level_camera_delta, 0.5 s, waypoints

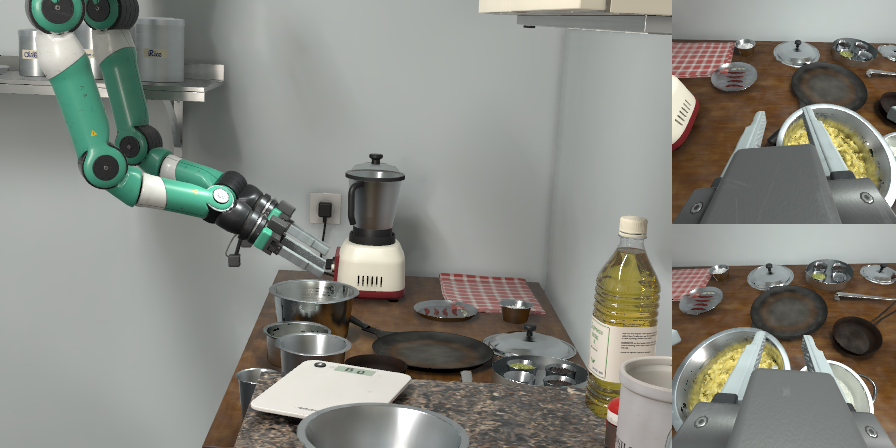R -16 505 2122, 87 50 2, -4 12 -99, 46. L -8 505 2295, 86 50 -11, -5 -12 -99, 46. Base. Camera 683, 1 19 98, 100 -4 0

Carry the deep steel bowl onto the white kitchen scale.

R500548500 L499548499500500500500
